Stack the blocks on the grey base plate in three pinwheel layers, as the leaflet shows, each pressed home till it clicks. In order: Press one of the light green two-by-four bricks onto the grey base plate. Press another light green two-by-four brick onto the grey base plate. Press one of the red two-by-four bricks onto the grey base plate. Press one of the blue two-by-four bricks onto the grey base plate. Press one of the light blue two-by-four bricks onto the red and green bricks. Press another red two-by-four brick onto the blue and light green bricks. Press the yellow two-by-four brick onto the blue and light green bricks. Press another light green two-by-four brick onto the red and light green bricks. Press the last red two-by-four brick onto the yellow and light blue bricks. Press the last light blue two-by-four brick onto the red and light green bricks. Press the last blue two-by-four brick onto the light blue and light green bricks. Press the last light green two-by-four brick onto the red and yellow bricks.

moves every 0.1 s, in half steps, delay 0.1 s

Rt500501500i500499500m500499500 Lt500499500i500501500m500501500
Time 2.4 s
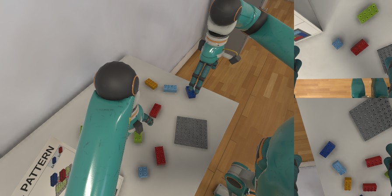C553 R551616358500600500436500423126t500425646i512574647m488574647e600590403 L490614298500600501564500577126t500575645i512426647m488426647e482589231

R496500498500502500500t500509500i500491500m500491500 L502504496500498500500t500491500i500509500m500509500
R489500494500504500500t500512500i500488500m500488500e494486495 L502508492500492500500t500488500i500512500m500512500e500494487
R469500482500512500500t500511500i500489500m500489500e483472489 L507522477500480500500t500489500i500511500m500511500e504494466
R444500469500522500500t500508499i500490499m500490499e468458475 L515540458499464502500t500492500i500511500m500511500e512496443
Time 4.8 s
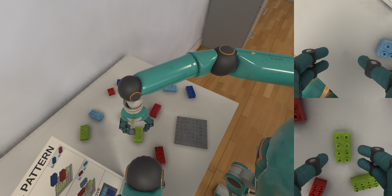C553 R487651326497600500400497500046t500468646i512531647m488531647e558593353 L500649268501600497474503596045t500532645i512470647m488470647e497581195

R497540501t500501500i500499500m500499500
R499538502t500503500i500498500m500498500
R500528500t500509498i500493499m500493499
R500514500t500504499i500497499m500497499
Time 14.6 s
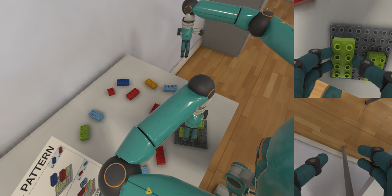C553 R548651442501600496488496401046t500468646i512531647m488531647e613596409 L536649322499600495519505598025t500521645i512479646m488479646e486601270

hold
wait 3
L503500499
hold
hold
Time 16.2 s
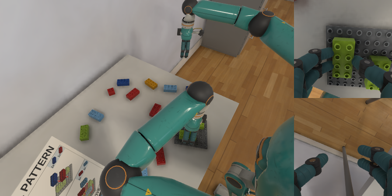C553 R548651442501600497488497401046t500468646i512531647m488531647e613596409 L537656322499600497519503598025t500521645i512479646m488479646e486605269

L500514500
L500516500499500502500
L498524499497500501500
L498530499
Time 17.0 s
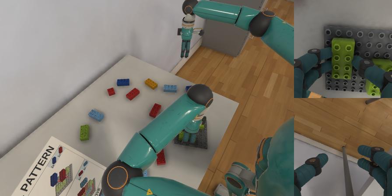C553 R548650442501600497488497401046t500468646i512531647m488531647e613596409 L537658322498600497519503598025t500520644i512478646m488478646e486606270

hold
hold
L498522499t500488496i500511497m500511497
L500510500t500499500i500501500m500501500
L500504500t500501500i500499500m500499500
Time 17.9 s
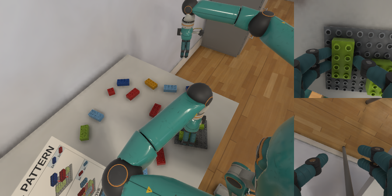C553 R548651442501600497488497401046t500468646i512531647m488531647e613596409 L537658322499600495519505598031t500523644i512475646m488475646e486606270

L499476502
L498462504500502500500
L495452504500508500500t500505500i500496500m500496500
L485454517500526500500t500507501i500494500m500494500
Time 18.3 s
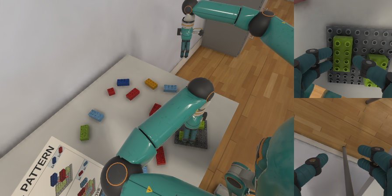C553 R548651442501600497488497401046t500468646i512531647m488531647e613596409 L536652323499600495521505598031t500524644i512475646m488475646e486603271

L472466528499544497500t500507501e498460499
L460484538499564497500e500462500
L449496546501580498500t500503501e501486503
Re500492500 L447502549502586496500e504500509
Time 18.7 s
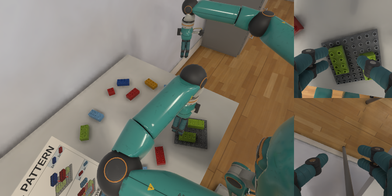C553 R548651442501600497488497401046t500468646i512531647m488531647e613595409 L529646329498600496556505583044t500531645i512470646m488470646e487596272

L447502551502588496500
L447500551501588498500
L447502549501588498500
L447504551501588498500
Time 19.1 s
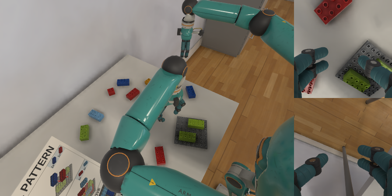C553 R548651442501600497488497401046t500468646i512531647m488531647e613594409 L518646341498600497595503531046t500532646i512469646m488469646e488596274

L447506549501586498500
L453510543501578498500
L461512536501566498500
L474512525503544499500
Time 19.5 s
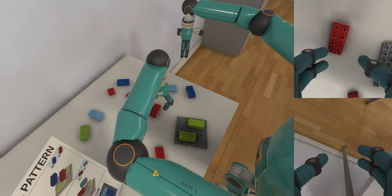C553 R548651442501600497488497401046t500468646i512531647m488531647e613594409 L507648351499600498596501471046t500532646i512469646m488469646e490597279

L487510511502522501500
L495506504
L499502502500502500500
hold
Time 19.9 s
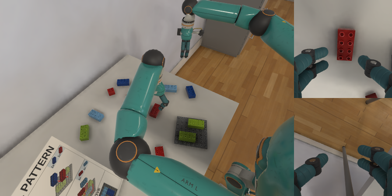C553 R548651442501600497488497401046t500468646i512531647m488531647e613594409 L504649353498600499590501457046t500532646i512469646m488469646e491598281

hold
L501512498502500501500
L502526496
L503536495502502501500
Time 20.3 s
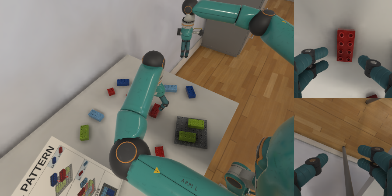C553 R548651442501600497488497401046t500468646i512531647m488531647e613594409 L504651353498600500590502457046t500532646i512469646m488469646e491599280

L504538497502502501500t500496500i500503501m500503501
L503532499502500501500t500494499i500503500m500503500
L500520500t500497499m500502500
L500510500t500493498i500505499m500505499
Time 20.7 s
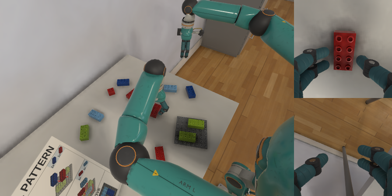C553 R548651442501600497488497401046t500468646i512531647m488531647e613594409 L505658353497600501590503456040t500528645i512471647m488471646e490602279

Lt500501500i500501500m500501500
hold
Lt500498501i500503500m500503500
Lt500490501i500511501m500511501
Lt500495499i500504499m500504499
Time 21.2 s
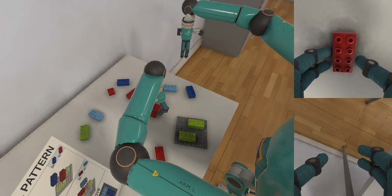C553 R548651442501600497488497401046t500468646i512531647m488531647e613594409 L505659353497600501590503456037t500527645i512474646m488474646e490603279

Lt500499500i500502500m500501500
Lt500491497i500506498m500506498
Lt500481493i500514496m500514496
Lt500474489i500520493m500520493
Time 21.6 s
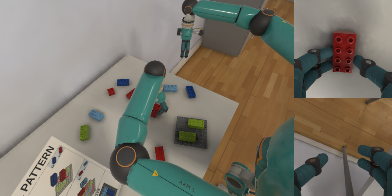C553 R548651442501600497488497401046t500468646i512531647m488531647e613594409 L505659353497600501590503456029t500523645i512478646m488477646e490603279

hold
Li500520493m500520493
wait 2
L500488500
L501476498
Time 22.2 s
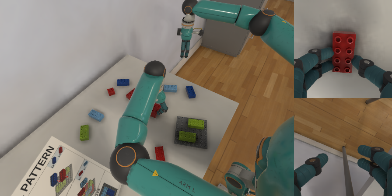C553 R548651442501600497488497401046t500468646i512531647m488531647e613594409 L505659353497600501590503456025t500521645i512479646m488479646e490603279

L504460497
L510452494500498500500
L531456480500492500500
L556470461500486500500
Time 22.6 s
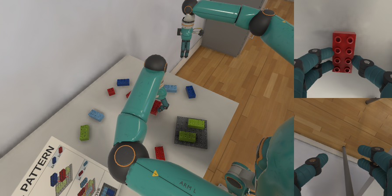C553 R548651442501600497488497401046t500468646i512531647m488531647e613594409 L506651352497600501590503457025t500521645i512479646m488479646e490599279

L581484443500478500500
L600498432498474499500
L595508434498476499500
L581514443498480499500e500502500
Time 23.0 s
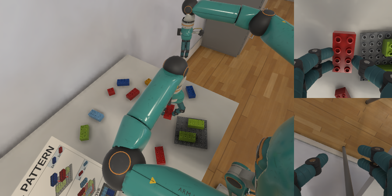C553 R548651442501600496488497401046t500468646i512531647m488531647e613594409 L522647341497600501595503470025t500521645i512479646m488479646e488598275

L555514463498486499500
L527510482498492499500
L510506494
hold
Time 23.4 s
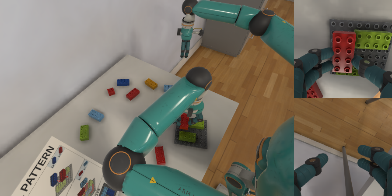C553 R548651442501600496488497401046t500468646i512531647m488531647e613595409 L535649332497600501598503481025t500521645i512479646m488479646e488598275

hold
hold
L498506504
L497512505
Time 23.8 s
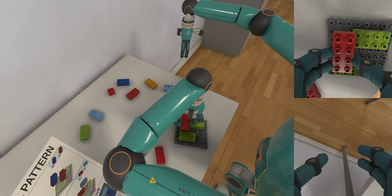C553 R548651442501600497488497401046t500468646i512531647m488531647e613595409 L535650332497600500598503481025t500521645i512479646m488479646e488599275

L496518503
L497520501503500499500
L501520498
L503520495
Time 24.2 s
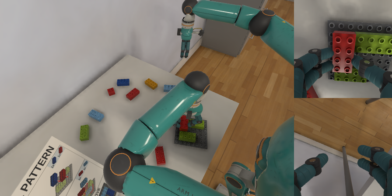C553 R548651442501600497488497401046t500468646i512531647m488531647e613595409 L535654333498600501598503481025t500521645i512479646m488479646e488601275

L504516497
L501512498
L500514500499500502500
L499518502
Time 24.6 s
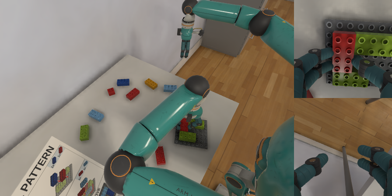C553 R548651442501600497488497401046t500468646i512531647m488531647e613595409 L535657332497600501598503481025t500521645i512479646m488479646e488603274

L499524502499500502500
L499530502
L499532502499500502500
L497534501
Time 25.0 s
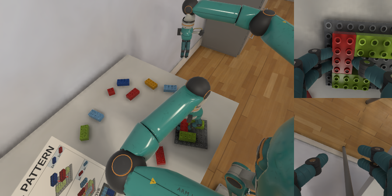C553 R548650442501600497488497401046t500468646i512531647m488531647e613595409 L535658332496600502598504481025t500521644i512479646m488479646e488604275

L497534501
L497534501498500499500
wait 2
L497522501t500488496i500510497m500510497
L497512501t500501500i500501500m500501500
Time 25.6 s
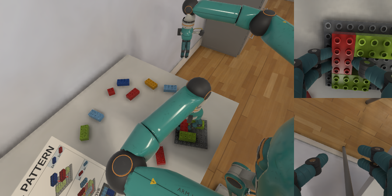C553 R548650442501600497488497401046t500468646i512531647m488531647e613595409 L535658332495600502598505481025t500520644i512478646m488478646e488604275

L500506500t500501500i500499500m500499500
L500500500t500502500i500498500m500498500
L500498500
L500496500i500499500m500499500
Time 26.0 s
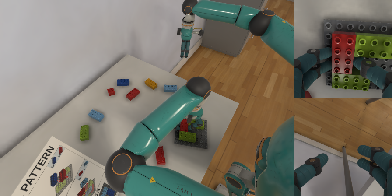C553 R548651442501600497488497401046t500468646i512531647m488531647e613595409 L535658332496600501598505481030t500523644i512476646m488476646e488604275

L500488500
L500478500
L500462504
L503450513500498500500t500505501i500495500m500495500
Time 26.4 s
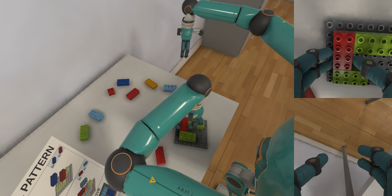C553 R548651442501600497488497401046t500468646i512531647m488531647e613595409 L535655332496600501598505481031t500524644i512476646m488476646e488602275

L510454537500492500500t500507501i500494500m500494500
L519466564500488500500t500507501
L527484591498484499500
L533496610498478499500m500498501
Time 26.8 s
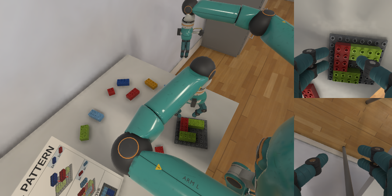C553 R548651442501600497488497401046t500468646i512531647m488531647e613595409 L538646342496600501599504488043t500530645i512470646m488470646e492597282

L537502620500476500500
L537506620501478498500i500499500
L533512607501480498500
L526514590502484501500
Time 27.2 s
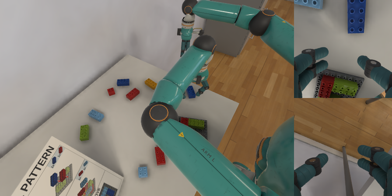C553 R548651442501600497488497401046t500468646i512531647m488531647e613595409 L546646368498600498600502504045t500531645i512470646m488469647e508596302

L517512558504488502500t500501501
L508510529
L501506512
hold
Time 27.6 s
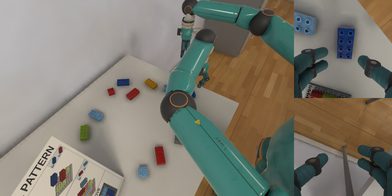C553 R548651442501600497488497401046t500468646i512531647m488531647e613595409 L549649378497600499599503512046t500532646i512469646m488469647e520596311

L500502500500500500500
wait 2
L500512500
L502526501503500499500
L503536499
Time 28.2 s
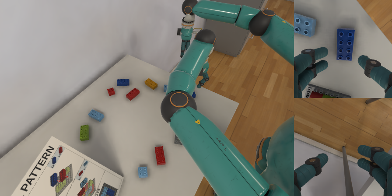C553 R548651442501600497488497401046t500468646i512531647m488531647e613595409 L549650378497600499599503512046t500532646i512469646m488469647e520597311

L501540498t500496500i500503501m500504500
L503534499t500494499i500503500m500504499
L502524501t500497499
L500512500t500494498i500504499m500505499
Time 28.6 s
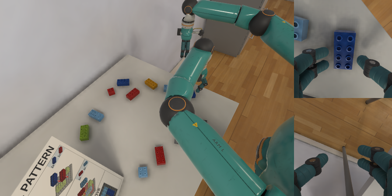C553 R548651442501600497488497401046t500468646i512531647m488531647e613595409 L550658378498600500599502512041t500529646i512471647m488471647e520601311

Lt500501500i500501500m500501500
hold
Lt500498501i500503501m500503501
Lt500489500i500511500m500511500
Lt500494500i500505500m500504500
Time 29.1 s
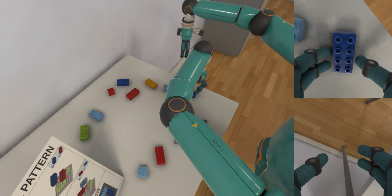C553 R548651442501600497488497401046t500468646i512531647m488531647e613595409 L550659378498600500599502512037t500527645i512473646m488474646e520602310

Lt500494498i500505498m500505498
Lt500486494i500511496m500511496
Lt500477489i500518493m500519493
Lt500477489i500518493
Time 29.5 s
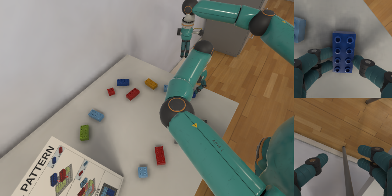C553 R548651442501600497488497401046t500468646i512531647m488531647e613595409 L550659378498600500599502512027t500522645i512478646m488478646e520602310

Lt500477490i500519493m500520493
hold
hold
L500488500
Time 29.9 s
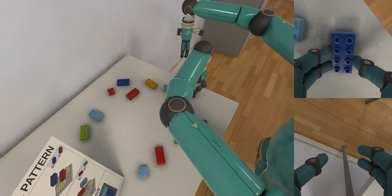C553 R548651442501600497488497401046t500468646i512531647m488531647e613595409 L550659378498600500599502512025t500521644i512478646m488478646e520602310

L500474500
L501460498500498500500
L500452496500492500500
L499456484500474500500
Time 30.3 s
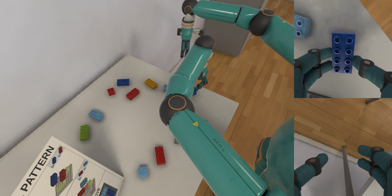C553 R548651442501600497488497401046t500468646i512531647m488531647e613595409 L550653378498600500599502513025t500521644i512478646m488478646e520599310

R500498500 L500468470500454500500
R497494494 L500482457499436502500
R493490483 L500494448497422501500
R484486458 L499500445498414499500
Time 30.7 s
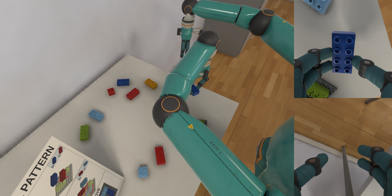C553 R547650441501600496488497401046t500468646i512531647m488531647e613594409 L550647371497600499587503549025t500521644i512478646m488478646e515596307

R472482432 L499502445498412499500
R464486409502500501500 L500500444498412499500
R460494398 L500500444498412499500
R459500393e477494493 L500500444497412501500
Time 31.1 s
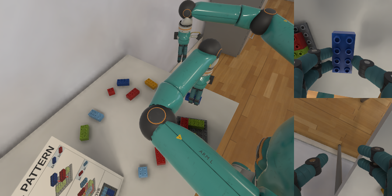C553 R541647425500600498488498401046t500468646i512531647m488531647e613593409 L550647358500600498538502592025t500521644i512478646m488478646e507597301

R458502395 L500500444497412501500
R458502395 L500500444498412499500
R458504397500500500500 L500502444498412499500
R463508406 L499500445500412500500
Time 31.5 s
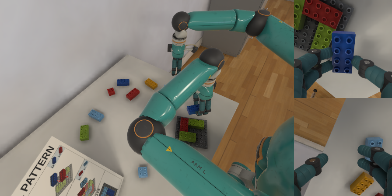C553 R532647402500600498488498401046t500468646i512531647m488531647e607593406 L550647346502600497473503596025t500521644i512478646m488478646e500598293

R469512421 L498500443500412500500
R479512449 L498500443498412499500
R490510477 L499504445498414499500
R497506492 L501508451498422499500
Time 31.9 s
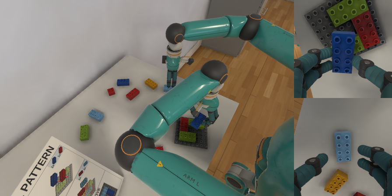C553 R526650387500600498488498401046t500468646i512531647m488531647e599595403 L549647334504600500420503560025t500521644i512478646m488478646e493599285

L501512460498436499500
R500500500 L500512473500458500500e490500481
Re502494501 L500510487500478500500e494498490
hold
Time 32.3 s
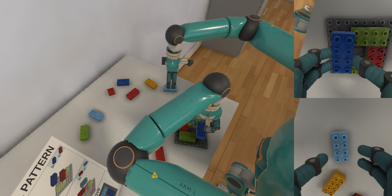C553 R525650387500600498488498401046t500468646i512531647m488531647e598596403 L550649326504600502403504523025t500521644i512478646m488478646e490599278

L500502500498498499500
hold
hold
R499514502 L501506498
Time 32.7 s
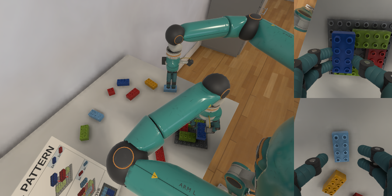C553 R525650387500600498488498401046t500468646i512531647m488531647e598595403 L550650326505600501402504520025t500521644i512478646m488478646e489599278

R499528502500498500500 L504512497
R501538503 L504518497
R500540504t500503500i500497500m500497500 L501524498
R499534502t500505499i500496499m500496499 L499524502
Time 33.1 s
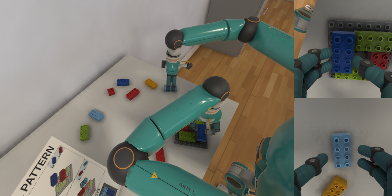C553 R525656388500600498489498401046t500468646i512531647m488531647e598597403 L550653325505600501402504521025t500521644i512478646m488478646e489601278

R498524499t500503500i500497500m500497500 L497520505
R500510500t500510500i500490500m500490500 L497514505
Rt500511500i500489500m500489500 L499512502
R500500500t500504500i500498500m500498500 L501514498
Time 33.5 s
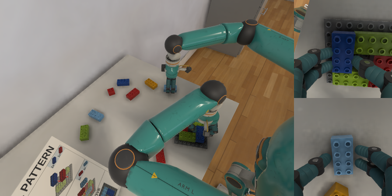C553 R525661388500600498489498401032t500475646i512524647m488524647e598600403 L550657326505600501402504521025t500521644i512478646m488478646e489604278

Rt500509497i500493498m500494498 L500518496
Rt500518492i500486495m500486495 L498524495
Rt500524489i500480493m500480493 L498528495499500497500
Ri500481493m500481493 L498530495
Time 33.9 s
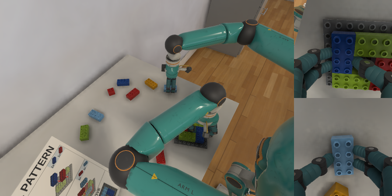C553 R525661388500600498489498401026t500479645i512522647m488522646e598600403 L550658326505600502402504521025t500521644i512478646m488478646e489605277

Rt500524490i500479493m500480493 L498534495
L499534493496500498500
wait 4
R496500503
hold
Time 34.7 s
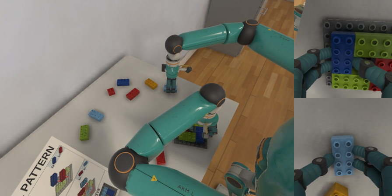C553 R526661387500600498489498401025t500479645i512521647m488522646e598600403 L549658326505600503402504521025t500520643i512478645m488478646e489605277

hold
hold
L499522497t500489497i500510498m500510498
L500510500t500499500i500501500m500501500
L499504502t500501500i500499500m500499500
